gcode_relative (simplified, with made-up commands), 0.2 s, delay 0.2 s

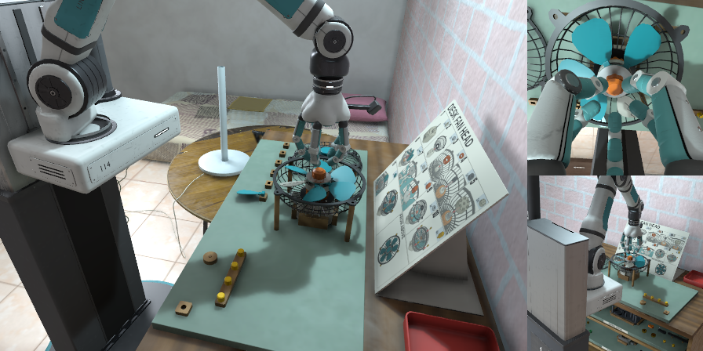R 549 203 182, 0 0 -100, -61 -79 0, 37, tips 0 -27 147, 25 -8 147, 16 22 146, -16 21 146, -26 -8 146. Base. Camera 731 -505 567, -35 78 -52, 91 41 0

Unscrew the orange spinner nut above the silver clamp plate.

G91 G1 X-0.1 Y0.2 Z-12.3 A0.0 B0.0 C0.0 S37.3
